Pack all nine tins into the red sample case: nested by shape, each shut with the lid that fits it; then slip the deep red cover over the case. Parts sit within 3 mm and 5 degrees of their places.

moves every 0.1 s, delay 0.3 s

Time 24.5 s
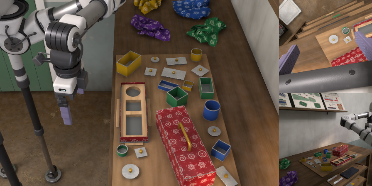C545 R455685419500600499515501599110e476646504

hold
B502497502
B507491507
B514483514
B521475521
B525469526
B528465529
B529464530
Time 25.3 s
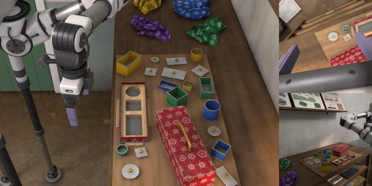C545 R461685417500600499512501599110e478646503

B528466528
B525470525
B520476521
B514483515
B507491507
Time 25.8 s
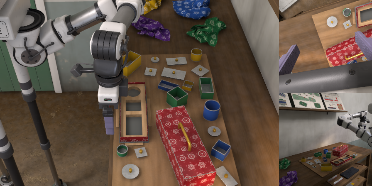C545 R484685410500600499501501600110e491646499

hold
hold
hold
hold
hold
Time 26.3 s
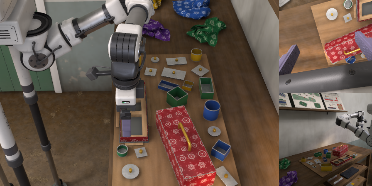C545 R491685409500600499498501600110e497647497

hold
R501499502500499500460
R510497509500496500460
R521494519500493500460
R533494531500488500460
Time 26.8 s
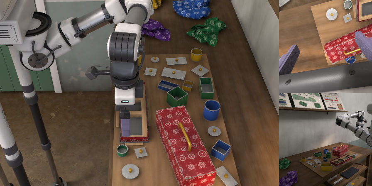C545 R491685409500600499498501600110e497646497

R542495540500483500460
R546497543500481500460
R547499544500481500460
R547499544501481500472
R547499544501481500500
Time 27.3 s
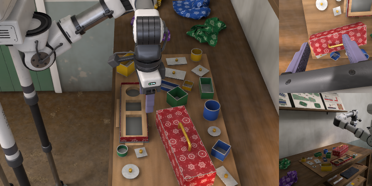C545 R507683424500600499476501597057e494647508

R547501543500481500500
R547503543500481499500
R546508543501481499500
R545513542501481500500
R544522540500482500500
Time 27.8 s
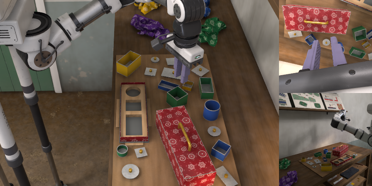C545 R531682446499600499446500584022e489650522

R542530538500482499500
R537539534501481499500
R532546529501481499500
R526553522500481499500
R520557517500481499500
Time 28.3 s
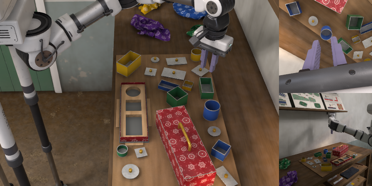C545 R557694470499600499418500557022e489656526

R513558511501482499500
R508555507501484499500
R505547503500487499500
R502537501500489500500
R501526500500493500500
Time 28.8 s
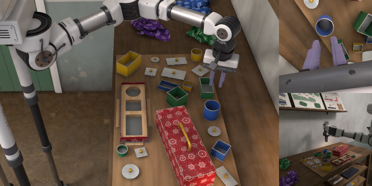C545 R568724481500600500403500525022e492669528

R500517500
R500509500500499499500
hold
hold
hold
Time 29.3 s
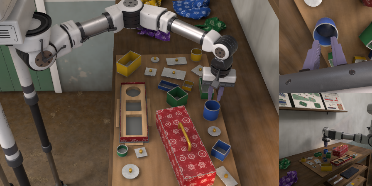C545 R569740481500600500401500511022e492678529

R500509500
R500518500
R500522500
R500520500
R500515500
R500510500500500500511
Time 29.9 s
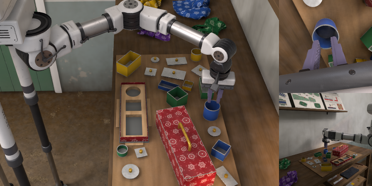C545 R569744482500600500401500511022e492680529

R500505500
hold
hold
R500500501
hold
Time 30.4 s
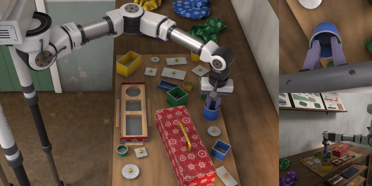C545 R569751481500600500401500511022e493684529

hold
hold
R498486500500496500500
R494471502500492500500
R480461507499485500500
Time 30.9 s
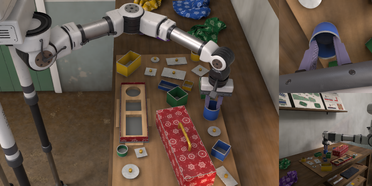C545 R569751482500600500401500511031e493684529

R465460513500478501500
R453469518500475501500
R445480520500474500500
R441489522500474501500
R440493522500474501500
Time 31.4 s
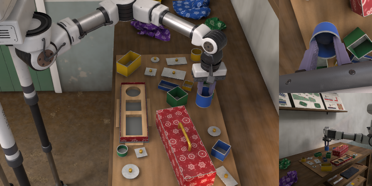C545 R558734486500600500401500484031e487675537

R440498522500474501500
R440501522500474501500
R440504521500474501500
R441507521500475501500
R446512520499476501500
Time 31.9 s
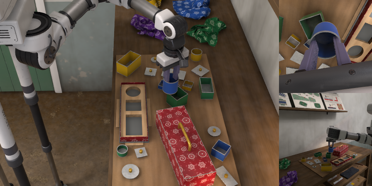C545 R527730498501600501420501440031e463667557

R452517517499478501500
R464522512500481501500e464509510
R478524508500486501500
R489521504500492501500
R496515501500497500500
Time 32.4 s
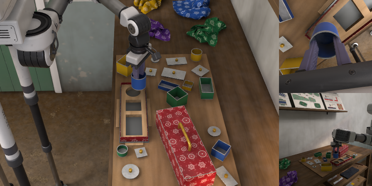C545 R498736508500600500454500411031e434666568

R499507500
R500502500
hold
hold
R501501501
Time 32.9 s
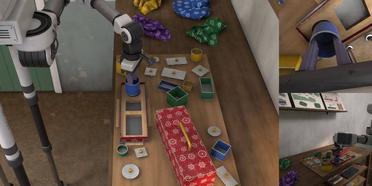C545 R494744510500600500464500407031e428670570

R502502502
R502504503
R501505502
R500505500
R500505500
R500506500
R500506500
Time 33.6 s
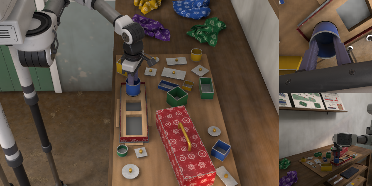C545 R494746510500600500463500407031e428671570

R500505500
R500505500
R500505500
hold
R500500500
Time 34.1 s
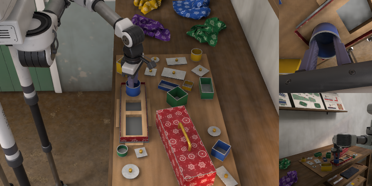C545 R494749510500600500463500407031e429672570

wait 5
R500500500500500500490
R500500501500500500490
R500500501500500500490
hold
R500500500500500500496
hold
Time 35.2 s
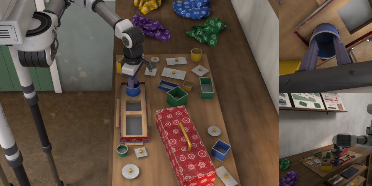C545 R494750510500600500463500407031e429673570

hold
hold
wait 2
R500487500
R502474499
R509469497500505500500
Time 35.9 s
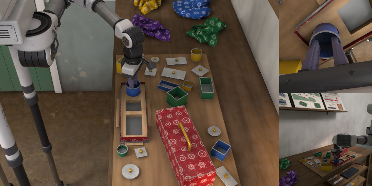C545 R494750511500600500463500407024e429673570

R521472494500510500500
R537482489500514500500
R551493485500518500500
R556499484500519500500
R555500484500519500500
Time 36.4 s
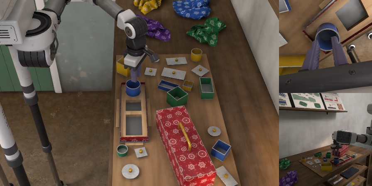C545 R499738509500600500457500410024e432667569

R550500485499517500500
R544501488500515499500
R532503492500510499500
R521506494500506499500
R510509497
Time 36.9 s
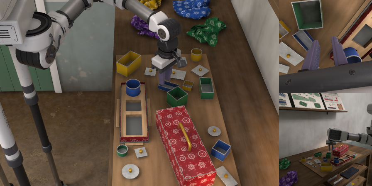C545 R527736501499600499429499429024e459669559

R503510499
R500507501
hold
hold
hold
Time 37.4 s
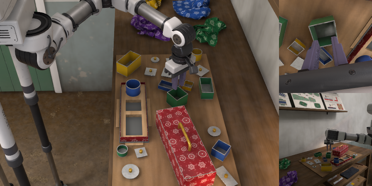C545 R537739498500600500422500437024e467672555

R501509500
R502518501
R501521501
R500520501
R500515500
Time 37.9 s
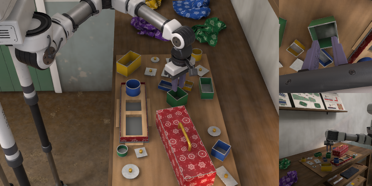C545 R537741498500600500422500437024e467673555

R500510500500500500512
R500505500
hold
hold
hold
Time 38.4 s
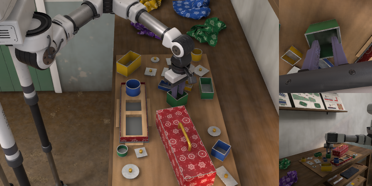C545 R538751498500600500422500437024e468678555

hold
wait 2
R500487500500499500500
R498473500500497500500
R487467498500488500500
R474469495500478500500e484484508
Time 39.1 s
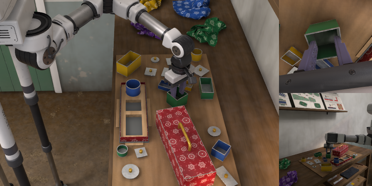C545 R538751498500600500422500437034e468678555

R461480493500473500500
R451492492500471500500
R447498491500470500500
R447500491500470500500
R449502491500472501500
